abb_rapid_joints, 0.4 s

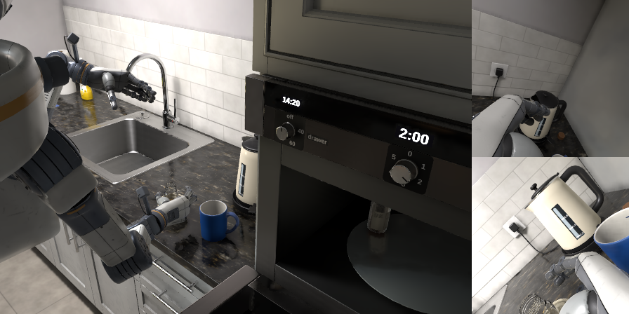R joints 21 4 -64 59 92 37 25, 505 96 1003, 55 82 -16, 83 -56 0, 69, tips 15 5 125, 24 89 126, 7 89 125, -10 41 66, -22 39 59. L joints 26 27 16 117 75 -92 43, 438 147 1308, -1 -85 -53, -100 4 -4, 96, tips 15 12 123, 21 -106 124, 4 -106 125, -13 -107 122, -28 -104 102. Torso joints 790. Camera -150 -767 1682, 65 60 -46, 68 -73 0
T_ROB_R: MoveAbsJ [21.0,4.3,-64.4,59.0,91.9,36.7,24.6], vmax, fine, tool0;
T_ROB_R: g_MoveTo 69.2;
T_ROB_R: Set_thumb [15.0,4.8,124.7];
T_ROB_R: Set_index [24.1,89.1,125.5];
T_ROB_R: Set_middle [6.8,88.9,125.4];
T_ROB_R: Set_ring [-9.8,40.8,65.6];
T_ROB_R: Set_little [-21.5,39.0,58.8];
T_ROB_L: MoveAbsJ [26.3,26.5,16.0,117.3,75.3,-91.6,42.7], vmax, fine, tool0;
T_ROB_L: g_MoveTo 96.0;
T_ROB_L: Set_thumb [15.0,12.0,123.1];
T_ROB_L: Set_index [21.1,-105.6,124.2];
T_ROB_L: Set_middle [4.0,-106.2,125.3];
T_ROB_L: Set_ring [-12.6,-106.9,121.5];
T_ROB_L: Set_little [-28.2,-104.4,102.2];
Set_torso [789.5];

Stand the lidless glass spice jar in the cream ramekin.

T_ROB_R: MoveAbsJ [11.6,17.0,-58.8,88.1,107.3,36.0,1.6], vmax, fine, tool0;
T_ROB_R: g_MoveTo 86.7;
T_ROB_R: Set_thumb [14.9,-4.6,124.7];
T_ROB_R: Set_index [24.1,98.5,125.6];
T_ROB_R: Set_middle [6.2,98.2,125.5];
T_ROB_R: Set_ring [-9.8,39.8,65.7];
T_ROB_R: Set_little [-21.3,39.1,58.8];
T_ROB_L: MoveAbsJ [26.2,26.5,16.0,117.3,75.2,-91.5,42.7], vmax, fine, tool0;
